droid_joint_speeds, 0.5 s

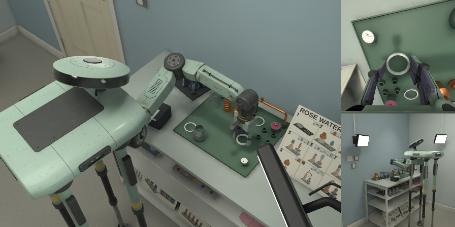R joints -19 105 86 105 -105 -89 -82, 624 -282 73, 1 -1 -100, 8 100 -1, 56. Torso joints 597. Base. Camera -257 -909 1442, 41 53 -75, 74 -67 -7

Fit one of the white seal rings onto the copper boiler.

[-0.68, 0.01, -0.22, 0.41, -0.09, -0.07, 0.22, 0.60, 0.001, 0.000, 0.000, 0.000]
